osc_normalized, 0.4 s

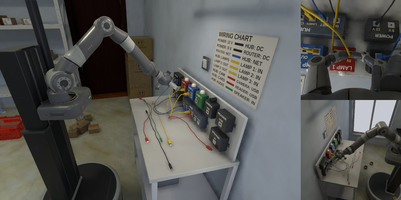R 768 322 175, 79 10 -60, -16 99 -4, 6, tips 0 -18 157, 30 126 156, 0 11 160, -30 108 170. Camera 507 -860 671, 4 89 -45, 100 -4 -1

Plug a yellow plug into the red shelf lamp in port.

[0.072, 0.002, -0.001, 0.000, 0.000, 0.000, 1.00, 0.000, 0.000, 0.000, 0.000, 0.000, 0.000, 0.000, 0.000, 0.000, 0.000, 0.012, -0.005]
